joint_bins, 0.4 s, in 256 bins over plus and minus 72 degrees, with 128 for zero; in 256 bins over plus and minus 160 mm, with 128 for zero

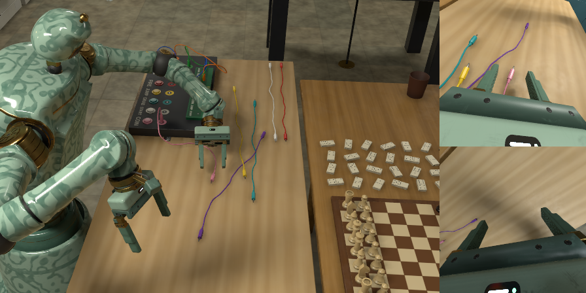R joints 134 82 -87 115 -137 128 -173, 489 -444 993, 32 -13 -94, -38 -92 -1, 110. L joints 86 39 -81 93 130 -45 136, 588 24 803, 9 -86 -50, -100 -10 -1, 57. Torso joints 155. Base. Camera 693 -1248 1840, -5 80 -60, 100 7 1

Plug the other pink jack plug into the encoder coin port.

128 128 128 128 128 128 128 255 126 126 128 125 128 128 126 59 128 128 128 128
